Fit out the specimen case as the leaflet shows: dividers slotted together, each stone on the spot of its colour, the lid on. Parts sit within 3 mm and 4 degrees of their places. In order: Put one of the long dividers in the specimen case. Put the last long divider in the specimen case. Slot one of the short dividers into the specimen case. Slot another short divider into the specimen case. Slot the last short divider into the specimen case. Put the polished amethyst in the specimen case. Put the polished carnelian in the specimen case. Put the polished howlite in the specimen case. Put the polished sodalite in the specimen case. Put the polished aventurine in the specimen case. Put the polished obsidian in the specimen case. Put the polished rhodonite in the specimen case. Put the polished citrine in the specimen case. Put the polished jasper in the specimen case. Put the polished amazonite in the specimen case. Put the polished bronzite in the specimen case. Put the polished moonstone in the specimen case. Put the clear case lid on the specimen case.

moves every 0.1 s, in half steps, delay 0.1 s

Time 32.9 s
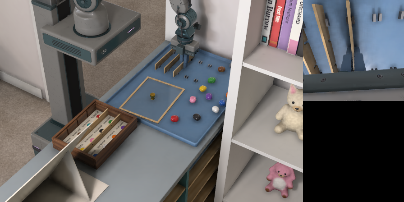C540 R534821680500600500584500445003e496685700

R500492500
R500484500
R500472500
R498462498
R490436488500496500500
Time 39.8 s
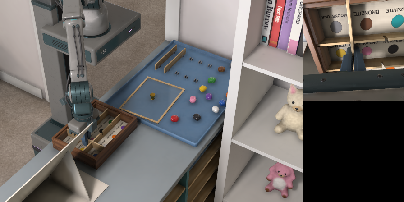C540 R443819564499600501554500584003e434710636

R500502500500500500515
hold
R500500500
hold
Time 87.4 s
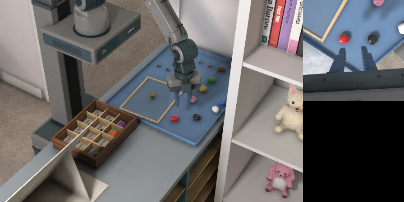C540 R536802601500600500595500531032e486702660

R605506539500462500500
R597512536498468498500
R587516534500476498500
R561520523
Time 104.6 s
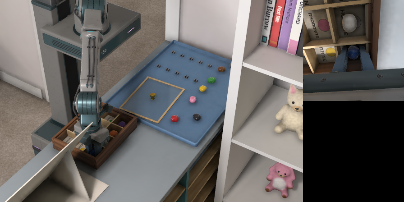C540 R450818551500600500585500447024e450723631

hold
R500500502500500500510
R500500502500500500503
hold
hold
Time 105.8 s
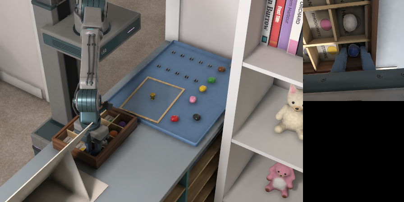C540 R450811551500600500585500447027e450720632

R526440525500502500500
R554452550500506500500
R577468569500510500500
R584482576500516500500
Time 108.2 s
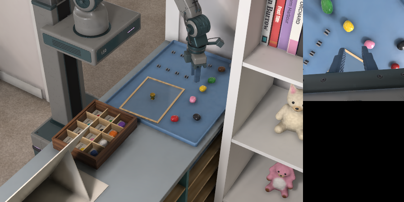C540 R546802641500600500517500401033e499691693

R576512573500514500500
R566516563500510500500
R547520543
R526520525
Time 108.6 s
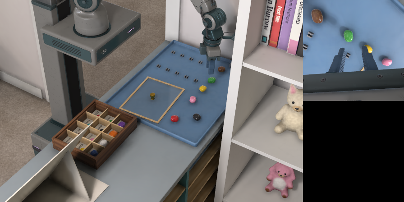C540 R560806654499600499509499400033e506695701

R508514510
hold
R502500500500500498500
hold
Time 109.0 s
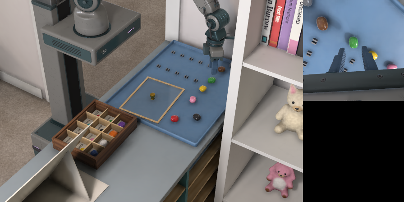C540 R561807655500600500509500400033e507696701

hold
R498516500500498500500
R496534499500496500500
R496552497500496500500
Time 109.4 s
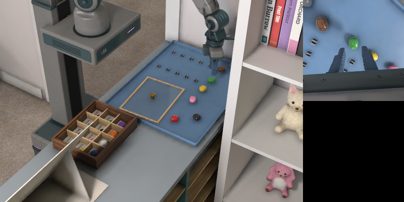C540 R560810655500600500510500401033e508698700

R498558498500496500500
R498550500
R500536500
R500518502
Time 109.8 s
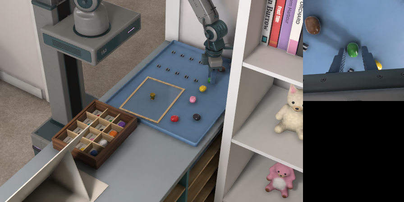C540 R560821654500600500512500401033e511703698

R500506500
hold
R498498500500500500486
hold
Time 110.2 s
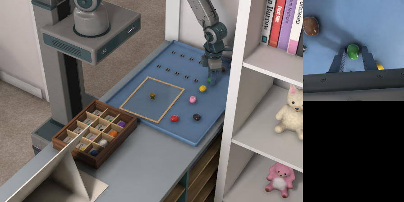C540 R560821655500600500512500401023e511703698

R500500500
hold
R500500500500500500496
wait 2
R500494500500500500507
R500488500
R500478500
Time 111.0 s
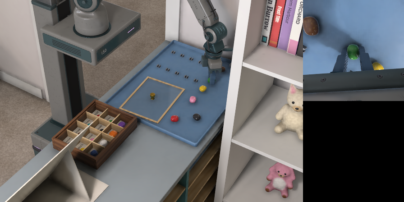C540 R560820655500600500512500401023e511702698

R496470497
R480446488500496500500
R460426475500490500500
R432430457500482500500
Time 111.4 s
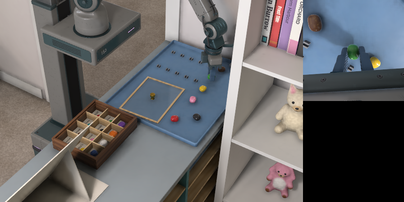C540 R557810652501600500515499401023e506696699

R412452446502476502500
R401474440502474502500
R398484437500472500500
R396492437500472500500
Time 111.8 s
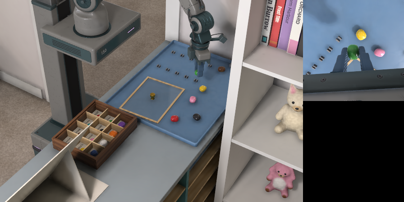C540 R538803641500600500532500405023e494687692

R396498437500472500500e446478452
R396500437500472502500e446482452
R398500437500472502500
R398500437500472502500
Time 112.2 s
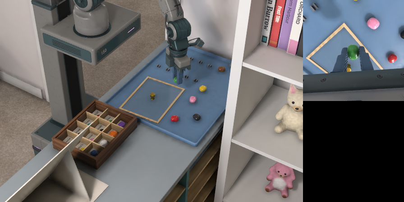C540 R519803629500600500549500413023e484683682

R398500437500472500500
R396500437500472500500
R396500437500472500500
R396500437498470502500
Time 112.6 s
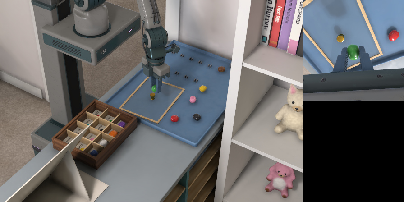C540 R495803615500600501567500426023e473682673

R396500437498470502500
R398500437500472500500
R399504439500474500500
R403508442500478500500
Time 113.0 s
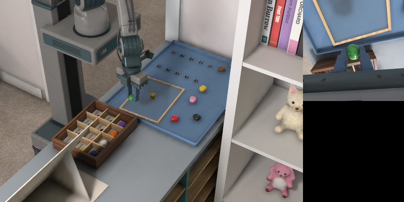C540 R477803604500600500579500439023e462683664

R416510448500484500500
R440514463
R463516479
R485510491
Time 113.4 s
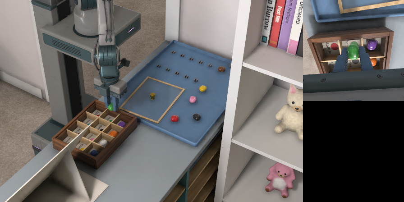C540 R462805594500600501585500447023e456687658

R496504497
hold
hold
R500510500
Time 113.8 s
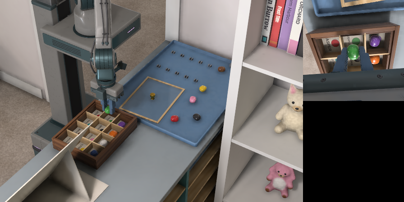C540 R461806594500600500585500447023e456687657

R500522500
R500534500
R500538500
R500540502
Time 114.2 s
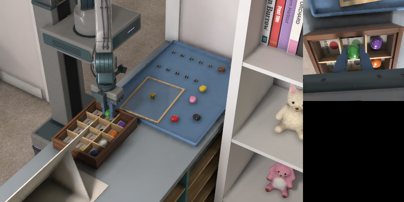C540 R461813594500600500584500446023e457690654

R500536500
R500528500
R500518500
R500510502
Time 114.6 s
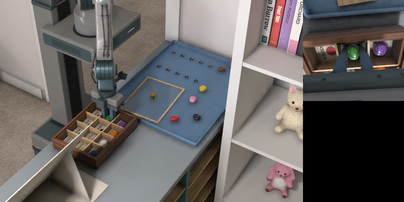C540 R461818594500600500585500447023e457693651

hold
R500500500
hold
R500500500500500500510
R500500500500500500505
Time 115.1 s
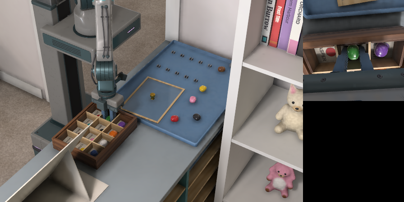C540 R461819594500600500585500447032e457693651

hold
hold
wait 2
R500488500
R500472500
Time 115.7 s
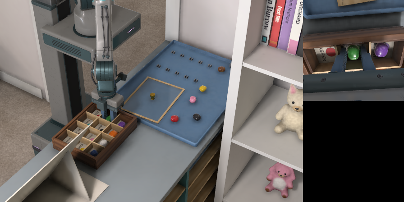C540 R461818594500600500584500447028e457693651

R500452500
R506440501500498500509
R532440502500488500500
R560450503500478500500
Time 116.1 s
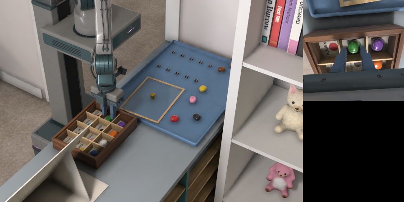C540 R461809594500600500585500447037e457688657

R578468506500470500500
R578482506500464500500
R576492506500460500500
R576496506500460500500
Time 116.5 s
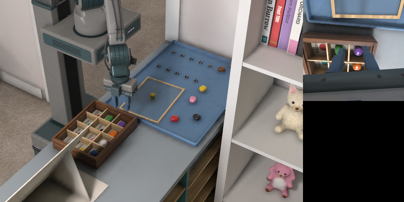C540 R476802595500600500595500468037e462687660

R576498506500460500500
R576498506500460500500
R576498506500460500500
R576500506500460500500
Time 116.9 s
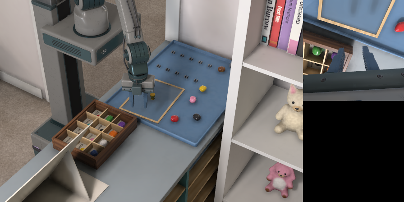C540 R492802596500600500600500496037e467689660

R576500506500460500500
R576500506500460500500
R578500506500460498500
R578502506500460498500
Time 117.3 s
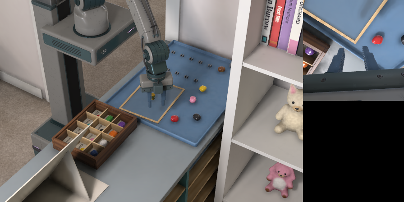C540 R508802597499600500597500524037e472693658

R577502504498460500500
R576502506498460500500
R576502506500460500500
R576506506500460500500e525534486
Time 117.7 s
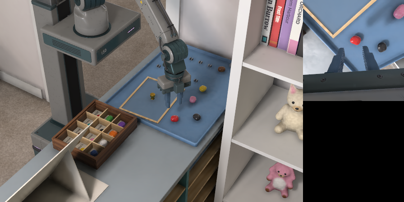C540 R523802598500600500586500551037e479698657

R577512504500464500500
R574516505500470498500
R558520504500482498500
R536520502498492500500
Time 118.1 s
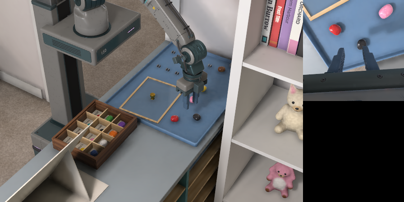C540 R539805599500600501572500570037e485706654

R514512501498498500500
hold
hold
hold
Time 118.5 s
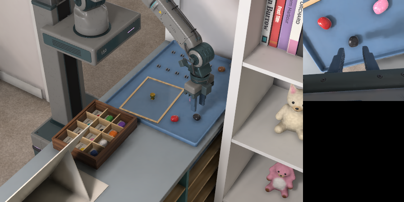C540 R542807599500600500570500571037e486708654

R500518500500512500500
R500534500500522500500
R502550500502524500500
R500554500500522500500
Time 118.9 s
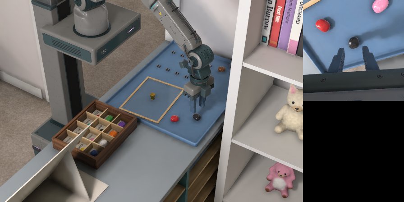C540 R542811599500600500577500564037e488711654

R500550500
R500538500
R500520500
hold
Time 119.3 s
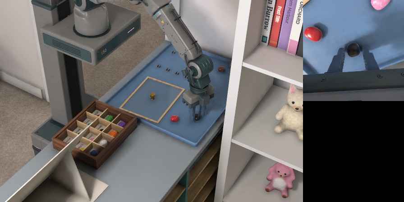C540 R542821599500600500582500558037e490715652

hold
R500500500500500500485
R500500500
hold
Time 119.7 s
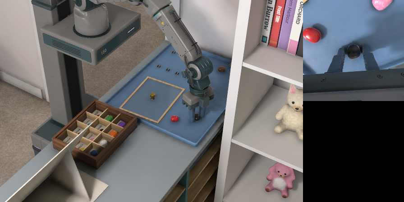C540 R542821599500600500582500558026e490715652

hold
hold
R500500500500500500494
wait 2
R500494500500500500507
R500488500
R500478500
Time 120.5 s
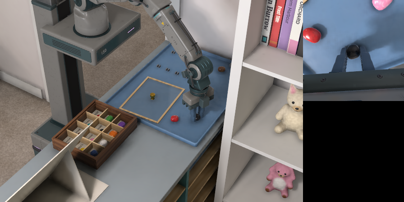C540 R542820599500600500582500558026e490715653

R496468499500502500500
R478444496500510500500
R455428492500518500500
R431432486500528500500
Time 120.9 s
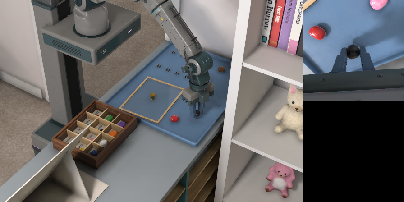C540 R539812599500600500584500554026e486707655

R414454482502536500500
R404474481502540500500
R400484480500540500500
R402492480500540500500
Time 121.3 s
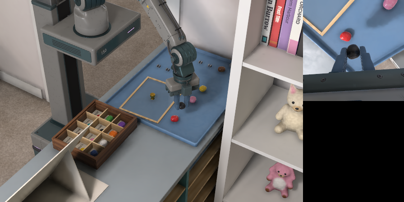C540 R522803595500600500595500532026e477698656

R400496480502540500500
R400498480502540500500
R398500480500540502500
R400500480500540502500
